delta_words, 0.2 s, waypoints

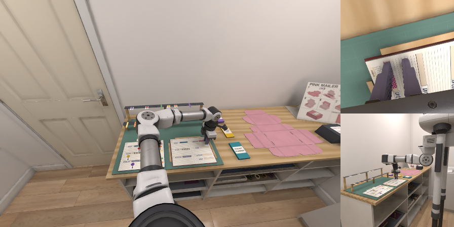R 236 610 468, 1 100 -5, 8 -5 -100, 16. Base. Camera 1477, 0 63 78, 100 0 0

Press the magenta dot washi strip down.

R down 6 away 1 tipaway 0 open 1 B500500500
